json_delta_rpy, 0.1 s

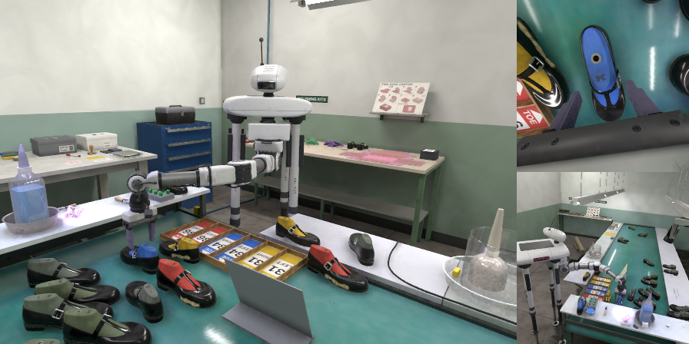R 663 -502 792, 0 -1 -100, 73 -68 1, 71. Base. Camera 1774 -180 1326, -97 8 -24, 8 100 2

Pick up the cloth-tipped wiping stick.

{"arm": {"position": {"x": -18.3, "y": -9.8, "z": 14.2}, "rotation": {"roll": 0.6, "pitch": -0.3, "yaw": 0.5}, "grip": 0.39}}
